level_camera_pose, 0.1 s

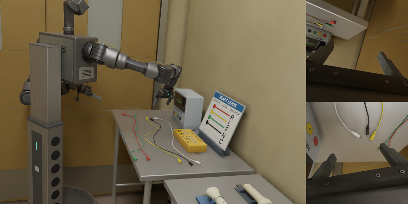R 107 559 2045, -25 91 34, -81 0 -59, 110. L -365 579 2159, 81 48 34, -43 9 90, 110. Base. Camera 688, 2 26 97, 100 -9 0
R527640761475591534419500441110 L409645790581548534457509590110 B500500500

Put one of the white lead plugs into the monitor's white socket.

R527642762473591533422500437070
